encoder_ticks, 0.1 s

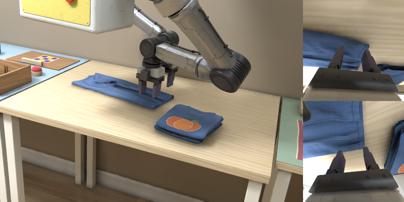R joints 35 34 -79 123 40 -95 83, 294 -96 843, 0 0 -100, -1 -100 0, 50. L joints 74 1 -114 83 75 -65 -91, 429 -81 846, 0 0 -100, -1 -100 0, 50. Torso joints 502. Base. Camera -785 -737 1325, 80 46 -38, 53 -85 8
2444,2431,1145,3446,2509,966,2992,50,2886,2056,755,2997,2901,1304,1013,50,502,0,0,2048

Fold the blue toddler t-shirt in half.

2440,2429,1141,3433,2502,978,2985,50,2872,2040,754,2975,2895,1307,1012,50,501,0,0,2048
